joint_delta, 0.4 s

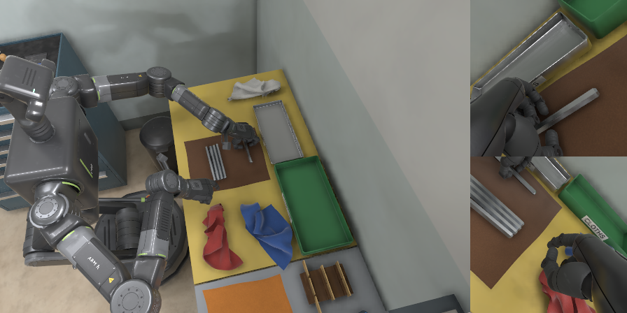R joints 94 57 -88 133 -122 79 -109, 417 -172 78, -8 -1 -100, 99 14 -9, 0, tips 33 78 95, 29 110 121, 5 40 64, -10 37 59, -22 37 55. L joints 77 17 -77 79 38 -74 63, 626 35 -2, 0 0 -100, -100 -1 0, 12, tips 17 -28 107, 18 -66 107, 6 -43 74, -10 -40 66, -22 -39 60. Torso joints 214. Base. Camera 488 -621 1037, 7 51 -86, 97 -23 -6

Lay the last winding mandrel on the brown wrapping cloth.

Rt500501500i500500500m500500500r500500500l500500500 L498500499498498502500499t500500500i500501500m500500500r500500500l500500499 B500500500
